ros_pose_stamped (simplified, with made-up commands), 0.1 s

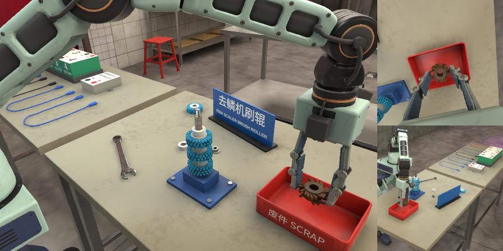R 483 -455 84, 0 0 -100, -1 -100 0, 57. Base. Camera 27 -593 468, 60 63 -49, 70 -72 -6
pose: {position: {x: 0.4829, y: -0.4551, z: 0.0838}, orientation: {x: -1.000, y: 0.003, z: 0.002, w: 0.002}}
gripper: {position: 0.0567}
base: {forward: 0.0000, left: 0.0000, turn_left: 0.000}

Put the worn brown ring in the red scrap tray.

pose: {position: {x: 0.4829, y: -0.4550, z: 0.0523}, orientation: {x: -1.000, y: 0.003, z: 0.002, w: 0.002}}
gripper: {position: 0.0461}
base: {forward: -0.0001, left: -0.0001, turn_left: 0.000}
